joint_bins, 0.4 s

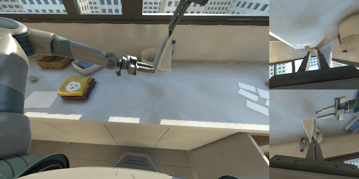R joints 115 31 -76 93 90 -96 76, 672 -121 406, 48 13 -87, 15 96 22, 4. L joints 108 35 -121 113 107 5 -10, 625 -54 185, 29 -90 -34, 95 31 0, 31. Torso joints 667. Base. Head 6 48. Camera 135 8 520, 67 7 -74, 10 -99 0

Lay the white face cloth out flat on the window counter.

128 128 128 129 128 128 128 9 127 126 128 126 133 129 123 61 129 128 128 128 128 128
